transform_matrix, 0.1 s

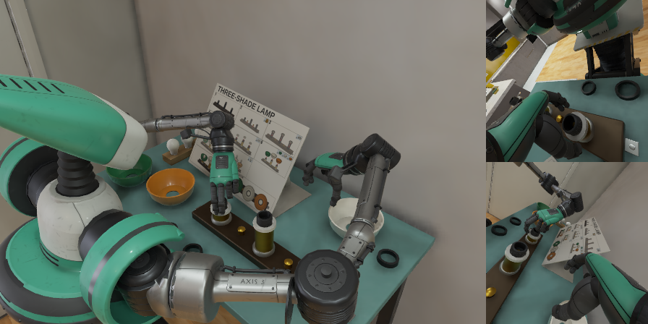R 539 -232 194, 2 14 -99, 16 98 14, 72, tips 15 3 124, 24 90 126, 6 90 125, -10 40 66, -21 39 59. L 414 10 97, 2 -3 -100, 71 71 -1, 72, tips 15 -3 124, 24 -90 125, 6 -90 125, -10 -40 65, -22 -39 59. Base. Camera -140 -652 823, 57 59 -57, 71 -70 -1
right matrix: -0.986 0.164 0.024 0.539 0.166 0.976 0.140 -0.232 -0.001 0.142 -0.990 0.194; gripper: 0.072; thumb: 0.015 0.003 0.124; index: 0.024 0.090 0.126; middle: 0.006 0.090 0.125; ring: -0.010 0.040 0.066; little: -0.021 0.039 0.059
left matrix: -0.705 0.709 0.017 0.414 0.708 0.706 -0.030 0.010 -0.033 -0.009 -0.999 0.097; gripper: 0.072; thumb: 0.015 -0.003 0.124; index: 0.024 -0.090 0.125; middle: 0.006 -0.090 0.125; ring: -0.010 -0.040 0.065; little: -0.022 -0.039 0.059
base: 0.000 0.000 0.000

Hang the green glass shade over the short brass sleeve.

right middle: 0.006 0.091 0.125; ring: -0.010 0.040 0.065
left matrix: -0.705 0.709 0.017 0.414 0.708 0.705 -0.029 0.010 -0.032 -0.009 -0.999 0.102; middle: 0.006 -0.091 0.125; little: -0.021 -0.039 0.060
